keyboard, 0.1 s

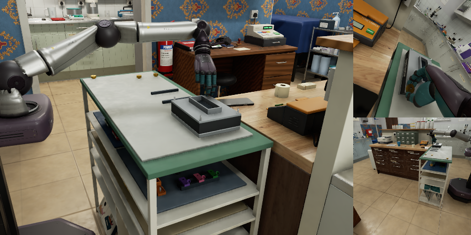R 124 352 1068, 1 100 0, 13 0 -99, 17, tips 14 30 124, 24 62 126, 6 62 126, -10 43 56, -22 42 51. Base. Camera 1294, 1 40 92, 100 -2 0

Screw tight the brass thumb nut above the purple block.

> q6 x14 thumb -2 -5 1 index 1 2 0 middle 0 4 1
